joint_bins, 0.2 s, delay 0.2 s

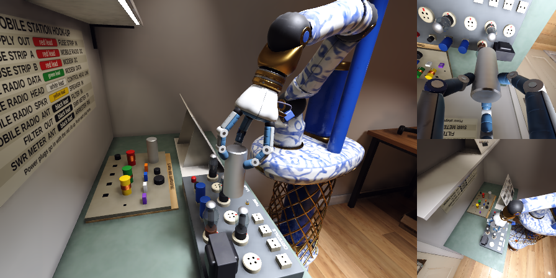R joints -86 34 -72 95 28 55 -44, 514 254 288, 37 -2 -93, 54 82 19, 42, tips 0 -30 146, 25 14 146, -24 14 145. Torso joints 577. Base. Camera 756 566 497, -45 -80 -40, -88 48 3

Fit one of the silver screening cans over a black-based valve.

127 129 131 133 129 122 129 48 128 128 128 128 128 128 128 128 128 128 128 128 128
